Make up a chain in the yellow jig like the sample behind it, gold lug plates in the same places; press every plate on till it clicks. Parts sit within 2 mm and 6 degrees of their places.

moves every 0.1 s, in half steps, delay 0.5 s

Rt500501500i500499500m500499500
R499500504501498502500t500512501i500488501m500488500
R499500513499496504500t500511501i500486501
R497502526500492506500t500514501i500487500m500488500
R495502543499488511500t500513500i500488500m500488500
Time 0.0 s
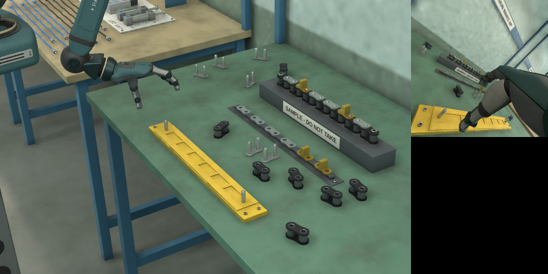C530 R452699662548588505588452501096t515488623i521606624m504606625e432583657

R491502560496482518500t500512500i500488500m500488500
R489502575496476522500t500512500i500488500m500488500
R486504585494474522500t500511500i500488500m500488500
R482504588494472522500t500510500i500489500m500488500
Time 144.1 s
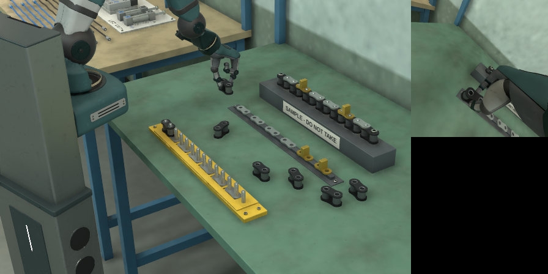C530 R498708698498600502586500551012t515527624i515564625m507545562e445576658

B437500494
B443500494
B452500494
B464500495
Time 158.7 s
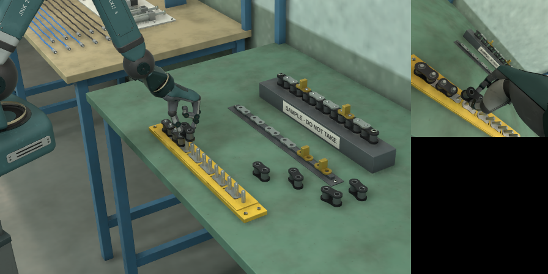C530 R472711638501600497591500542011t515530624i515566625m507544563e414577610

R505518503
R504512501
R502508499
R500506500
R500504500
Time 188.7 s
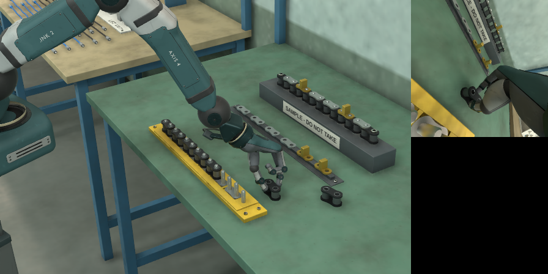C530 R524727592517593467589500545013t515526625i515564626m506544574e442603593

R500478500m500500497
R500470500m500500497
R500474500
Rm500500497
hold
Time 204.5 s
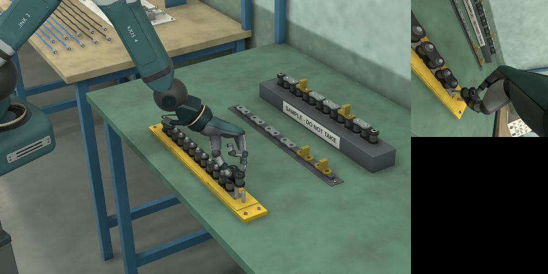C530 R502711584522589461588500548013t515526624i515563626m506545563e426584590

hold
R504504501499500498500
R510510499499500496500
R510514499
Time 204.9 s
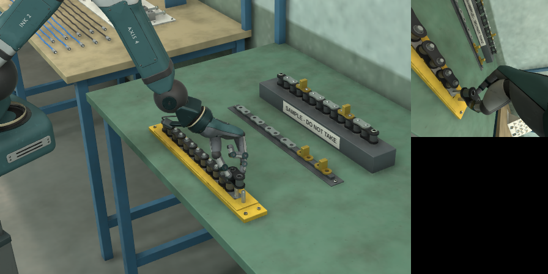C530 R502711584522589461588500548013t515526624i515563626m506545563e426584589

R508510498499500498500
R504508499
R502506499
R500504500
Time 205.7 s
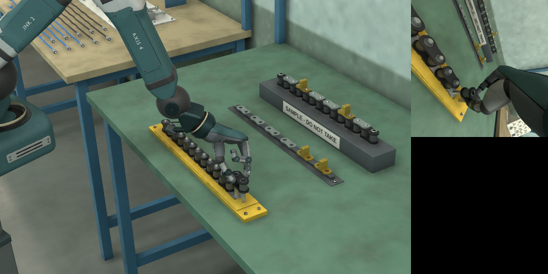C530 R504714584523589460588498548013t515526624i515563626m506545563e429587589

R501514502
R500526500
R500534500
R500532500
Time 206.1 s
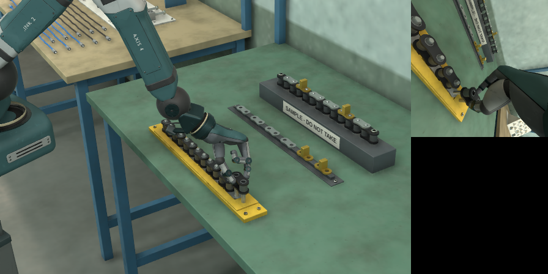C530 R504715584523589460588498548013t515526624i515563626m506545563e429587589

R500522500t501507499i501494499
Rt500502500i500498500
R500500500t500499500i500501500
Rt500497500i500503500
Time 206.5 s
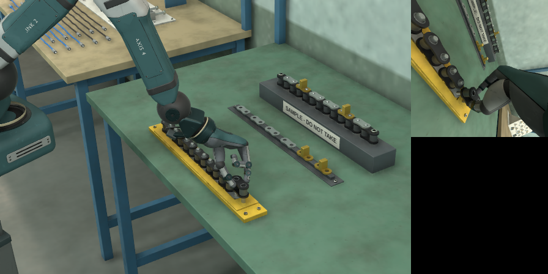C530 R504718584523589460588498548013t515526624i515563626m506545563e431589589

R500496500t499495499i500505499
Rt499493499i500509499m500499505
Rt500497500i500506500m500499504
Rt500500501i500503500m500500506
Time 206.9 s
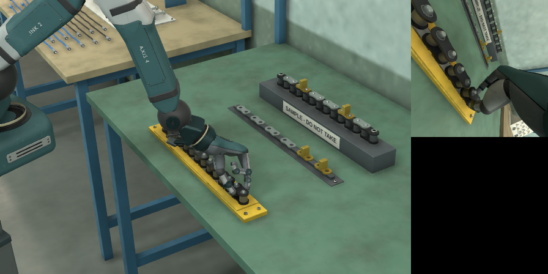C530 R504722584523589460588498548014t516526625i515564626m506545563e434593589

Rt500502500m500500506
Rt500502500i500498500m500500507
R500490500t500502500i500499500m500500502
R501478504m500500502
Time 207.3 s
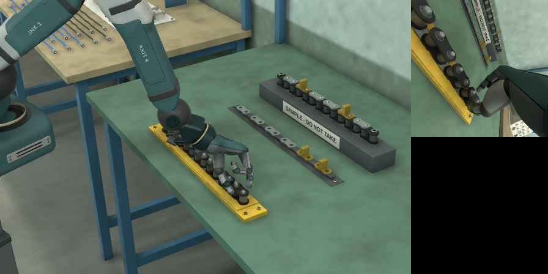C530 R504722584524589460588498548022t515520624i515571625m506544565e434592589

R508464514502498501500
R516458529
R531470554505496505500
R546490577508494506500
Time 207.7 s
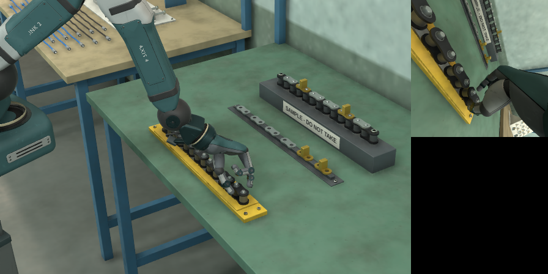C530 R504721584523589460588498548021t515522624i515571626m506544573e434592589

R554508593510494508500
R556514599512494507500
R556516601512496507500
R557516603512496507500
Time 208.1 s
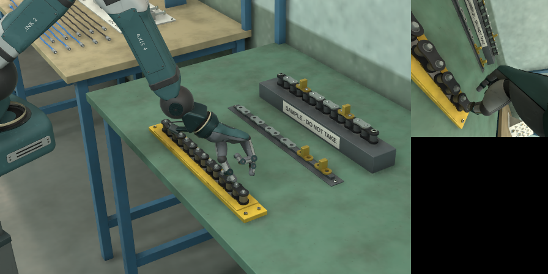C530 R508714590523590463587498550020t515523625i515571625m506544574e430588592

R557516603510498508500
R557516605512498507500
R555516603512500505500
R554518599512500505500
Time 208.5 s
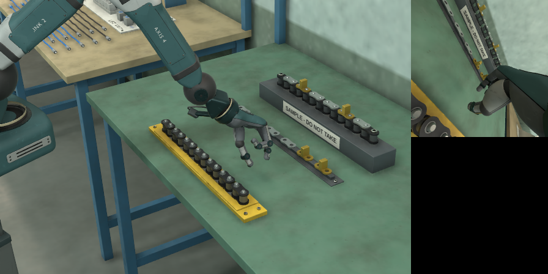C530 R518716606520593470585499553020t515523625i515571625m506544574e434592598

R549520588510502506500
R540522572507502504500
R526518549507502502500
R514514529
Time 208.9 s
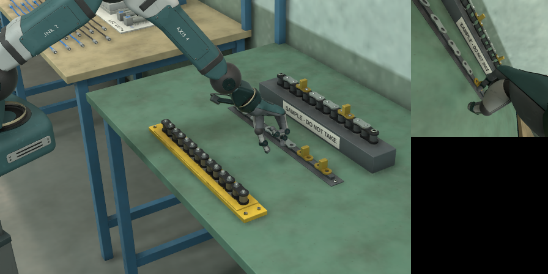C530 R530720627514596477585500553020t515523625i515571625m506544574e440602606

R506508515
hold
hold
hold
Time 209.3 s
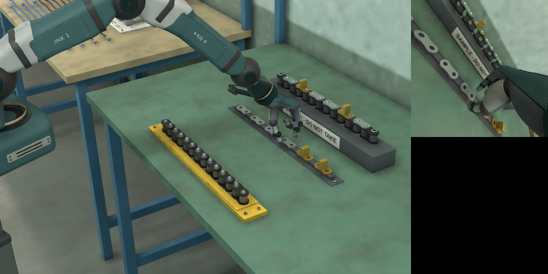C530 R539724645510598483585501552020t515523625i515571625m506544574e446617615

R496506501498498499500
R494512500498494499500t500505500i500495500
R492518500498494499500
R494520502498496499500t500505500i500495500
R498514501t500505500i500495500
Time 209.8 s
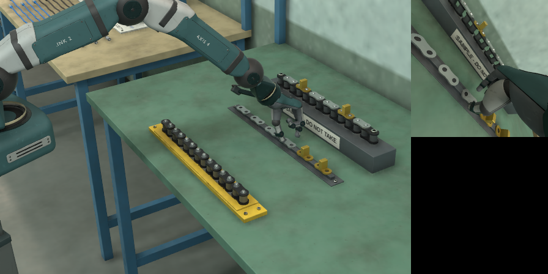C530 R540725646510598484585500552020t515523625i515571625m506544574e446619616

R500506500t500505500i500495500
Rt499500500i500497500
Rt500504499i501496499
Rt500508497i501492497m500500497
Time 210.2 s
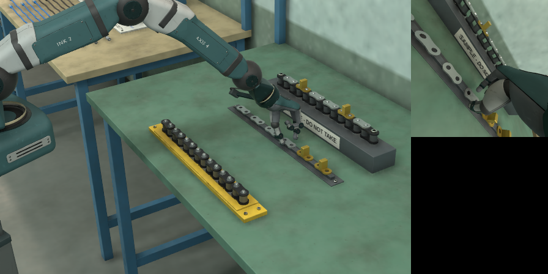C530 R539727646511598483584500554015t515526625i515568626m507544574e446619616

Rt501509497
R500496500t501510498i501491498m500500497
R500490500t501509498m500500497
R500478500m500500497
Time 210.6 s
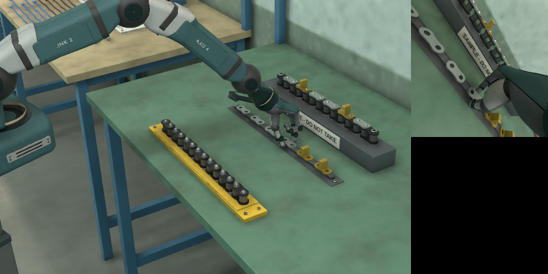C530 R539729647512598482583500555011t515529625i515565626m507544574e446620616

R499470498m500500497
R499476498
R500490500m500500497
hold
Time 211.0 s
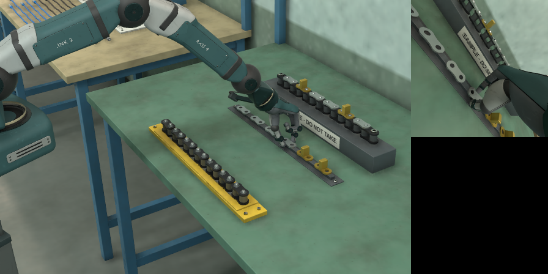C530 R539729647512598482583500555010t515530624i515564625m507544571e446620616

hold
R494496493m500500497
R487490483498500499500
R474486466495498497500
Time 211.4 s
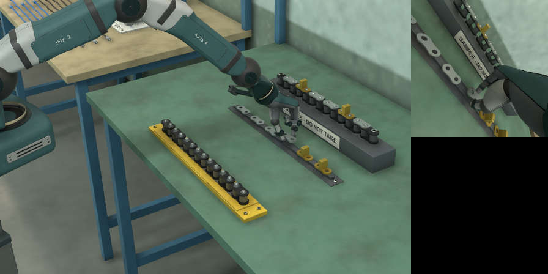C530 R539724646512598482583500555009t515530624i515564626m507544568e445617616

R462484450495496495500
R449482433492496494500
R439482419490496494500
R433482413488496493500
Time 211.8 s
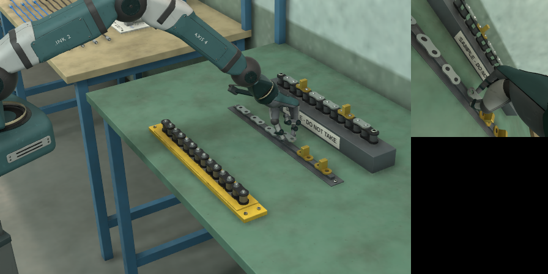C530 R538724646512598482583500555009t515530624i515564626m507544565e445616616

R432482409488498493500
R432482409488500493500
R434482408488500495500
R434484408488502495500
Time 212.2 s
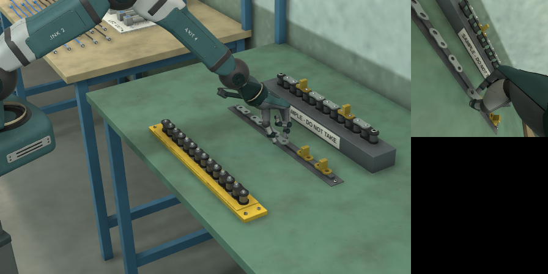C530 R531721637516596479582499557009t515530624i515564626m507544563e442607612

R434484410488504493500
R440488415490504494500
R446492423490504494500
R459502441493504496500
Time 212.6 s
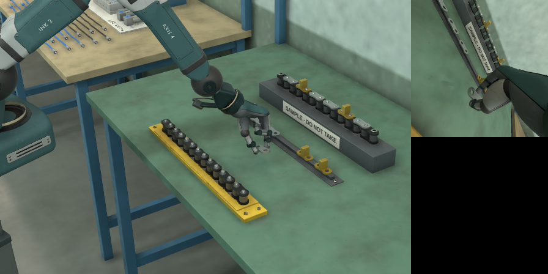C530 R517717618522593472581499559009t515530624i515564626m507544563e435595604

R472510458495504497500
R487512476
R497512488498500501500
R501508496
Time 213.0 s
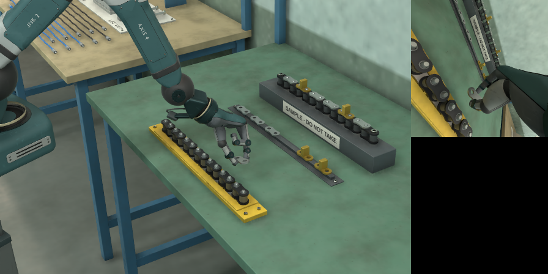C530 R502713599526590464582499557009t515530624i515564626m507544563e427585595

R499506498
R500504500
hold
hold
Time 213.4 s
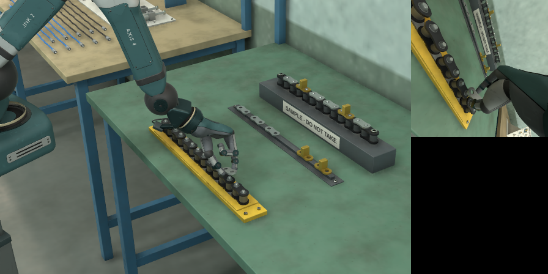C530 R497715592527588461583499555009t515530624i515564626m507544563e427585593

R500500500
hold
hold
R504506499502502499500
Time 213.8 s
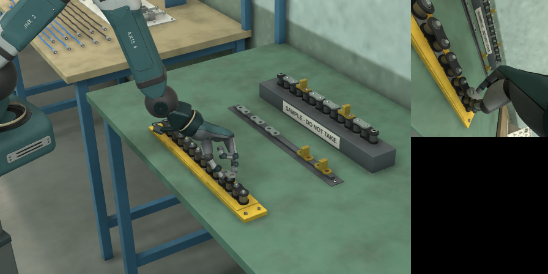C530 R497716591527588460583500555009t515530624i515564626m507544563e429586593

R510510497504504499500
R512512497
R512510497502502499500
R506508498
R502508499
R500508500
